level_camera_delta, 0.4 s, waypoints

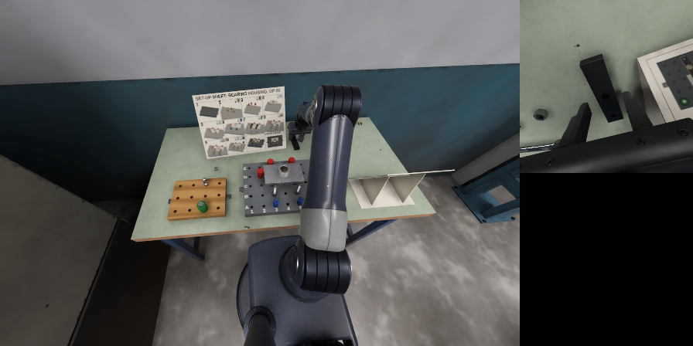R 192 656 692, -4 95 31, -99 0 -13, 48. Base. Head -5 55. Camera 695, 0 82 57, 100 0 0

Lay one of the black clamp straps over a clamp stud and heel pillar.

R499521498 B500500500
